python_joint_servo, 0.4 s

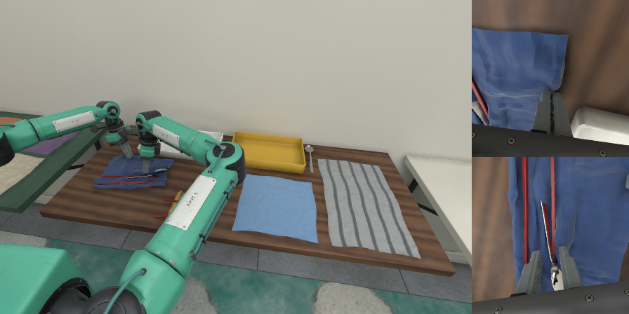R joints 97 22 -98 78 -71 78 -54, 661 -38 55, -8 23 -97, 95 31 -1, 24. L joints 93 13 -99 47 -67 84 -61, 764 81 26, -12 -23 -97, 99 -7 -10, 2. Torso joints 479. Base. Camera -41 -431 698, 78 4 -62, 8 -100 4
right.servo_j([1.694, 0.377, -1.710, 1.357, -1.241, 1.360, -0.947])
right.gripper.move(0.024)
left.servo_j([1.622, 0.220, -1.732, 0.817, -1.171, 1.461, -1.069])
left.gripper.move(0.002)
torso.move(0.479)
base.move(0.000, 0.000, 0.000)

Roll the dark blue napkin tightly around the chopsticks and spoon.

right.servo_j([1.704, 0.353, -1.740, 1.359, -1.276, 1.370, -0.919])
right.gripper.move(0.021)
left.gripper.move(0.003)
